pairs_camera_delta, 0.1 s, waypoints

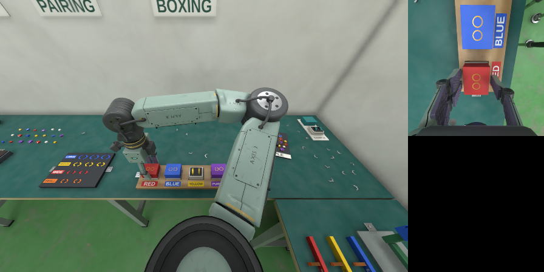R -207 122 520, 1 71 70, 0 70 -71, 56. Base. Head 0 45. Camera 506, 0 -71 -71

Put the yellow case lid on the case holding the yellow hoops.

position x=+54 y=-41 z=+6 rotation rx=+0.2 ry=-0.7 rz=-0.3 grip=+5 | base forward=+0 left=+0 turn_left=+0.0 | head pan=+0.5 tilt=-0.6
